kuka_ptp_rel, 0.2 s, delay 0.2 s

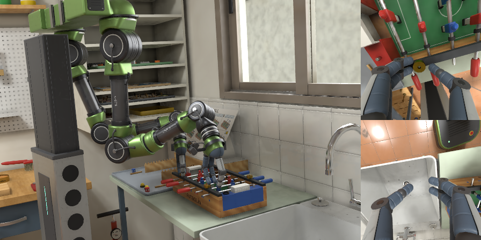R joints 58 -11 128 -27 -87 -141, 217 -536 197, 0 0 -100, 24 97 0, 31, tips 0 -24 145, 12 24 146, -12 24 146. L joints -38 10 91 42 -95 100, 394 -119 116, -1 -2 -100, -55 -83 3, 31, tips 0 25 145, 12 -23 146, -12 -24 146. Torso joints 790. Base. Camera -653 -1521 589, 60 79 -13, 79 -61 -7

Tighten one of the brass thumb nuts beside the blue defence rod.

R: GRIP(31.5)
L: PTP_REL {A1 -2.28, A2 0.95, A3 1.03, A4 -1.00, A5 2.47, A6 5.86}
L: GRIP(31.5)
